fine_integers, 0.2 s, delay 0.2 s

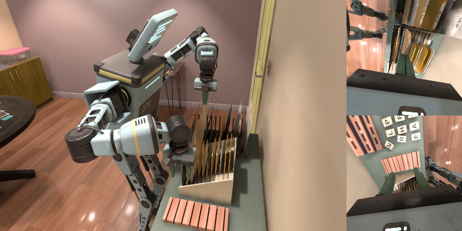R 419 -416 1075, 1 1 -100, -99 -10 -1, 50. L 394 35 1162, -4 1 -100, 99 10 -3, 1. Base. Camera 647 -994 1686, -34 80 -49, 93 36 -5
41895,-41565,107539,-23252,20954,48,5011,39431,3475,116233,-20880,-23073,303,83,0,0,0

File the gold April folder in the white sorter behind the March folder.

41937,-41567,107538,-23254,20954,53,5011,39506,3438,109390,-20893,-23073,316,0,-1,-1,1
